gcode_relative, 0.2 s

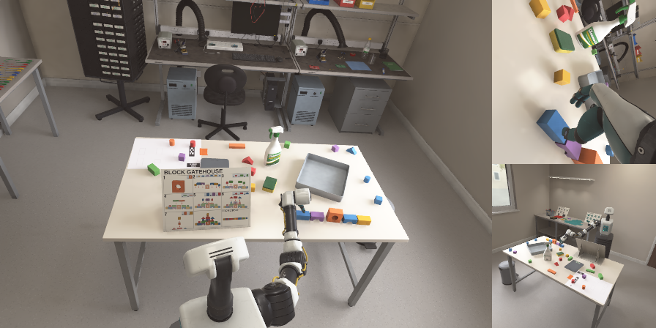R 605 -615 64, -6 -41 -91, 98 -18 2, 51, tips 15 14 125, 24 80 126, 7 80 126, -10 40 66, -21 39 59. Base. Camera -340 142 1256, 71 -31 -63, -33 -94 10

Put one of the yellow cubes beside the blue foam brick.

G91 G1 X22.7 Y6.3 Z1.9 A-3.7 B0.1 C6.8 S51.4
